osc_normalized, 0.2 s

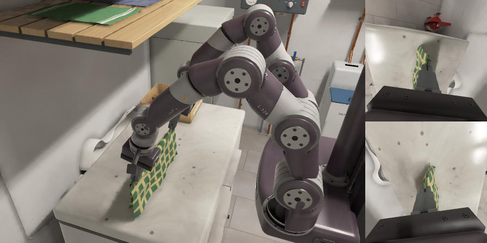R 490 -119 183, 22 5 -97, -98 2 -22, 3. L 496 176 183, 23 -8 -97, 97 -2 23, 2. Base. Camera 162 770 812, 26 -80 -54, -95 -32 2

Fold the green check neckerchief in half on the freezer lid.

[-0.030, 0.000, -0.100, -0.006, 0.015, 0.002, 0.90, -0.025, -0.004, -0.099, 0.001, 0.023, -0.014, 1.00, 0.000, 0.000, 0.000]
